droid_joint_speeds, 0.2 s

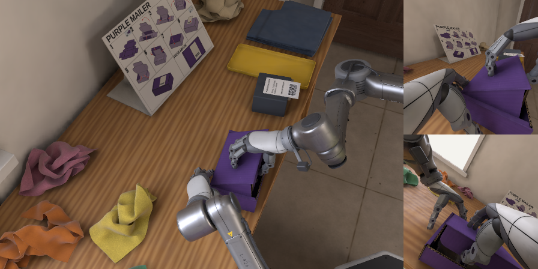R joints 65 31 -66 120 23 -92 85, 619 39 880, 21 10 -97, 97 13 22, 57, tips 12 13 134, 25 85 136, 7 88 135, -11 85 132. L joints 38 27 -12 96 73 -80 11, 672 108 819, -27 -52 -81, -80 59 -11, 104, tips 9 10 133, 25 -111 135, 6 -113 135, -12 -113 132. Torso joints 585. Base. Camera 427 696 1832, 29 -57 -77, -90 -44 -1

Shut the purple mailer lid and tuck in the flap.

[-0.07, 0.00, -0.09, 0.12, -0.18, -0.08, 0.06, 0.56, -0.001, -0.012, 0.001, 0.000, 0.000, 0.000, 0.005, 0.004, -0.002, 0.000, 0.000, 0.000, 0.00, 0.00, 0.00, 0.00, 0.00, 0.00, 0.00, 0.00, 0.000, 0.000, 0.000, 0.000, 0.000, 0.000, 0.000, 0.000, 0.000, 0.000, 0.000, 0.000, 0.000, 0.000, 0.000, 0.00]
